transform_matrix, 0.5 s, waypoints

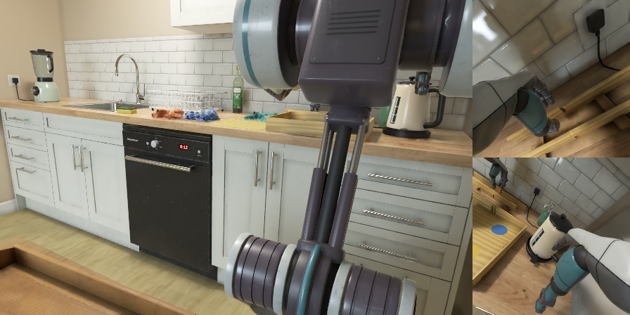R 681 -131 1104, 0 0 -100, 100 0 0, 119, tips 21 -14 152, 30 130 154, 6 130 155. L 1073 340 982, 0 1 -100, -100 0 0, 40, tips 21 -28 153, 30 -88 155, 6 -89 154. Base. Camera -601 -84 1128, 85 46 -25, 48 -88 3
right matrix: 0.000 1.000 0.000 0.681 1.000 0.000 0.000 -0.131 0.000 0.000 -1.000 1.104; gripper: 0.119; thumb: 0.021 -0.014 0.152; index: 0.030 0.130 0.154; middle: 0.006 0.130 0.155
left matrix: 0.000 -1.000 -0.005 1.073 -1.000 0.000 0.005 0.340 -0.005 0.005 -1.000 0.982; gripper: 0.040; thumb: 0.021 -0.028 0.153; index: 0.030 -0.088 0.155; middle: 0.006 -0.089 0.154
base: 0.000 0.000 0.000

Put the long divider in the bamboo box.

right matrix: 0.000 1.000 0.000 0.681 1.000 0.000 0.000 -0.130 0.000 0.000 -1.000 1.104
left matrix: 0.000 -1.000 -0.001 1.074 -1.000 0.000 -0.001 0.339 0.001 0.001 -1.000 0.963; thumb: 0.022 -0.028 0.153; index: 0.030 -0.088 0.154
